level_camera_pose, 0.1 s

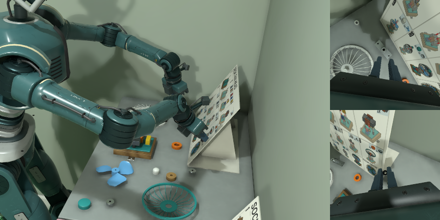R 188 730 1221, 55 74 39, 58 -1 -81, 12. L 117 770 1538, 25 95 19, 61 0 -79, 21. Base. Camera 882, 4 46 89, 100 -8 0
R547683555555574539558499419012 L529693634525595519561500421021 B500500500

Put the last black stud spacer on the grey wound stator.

R535681560548575545569499428000
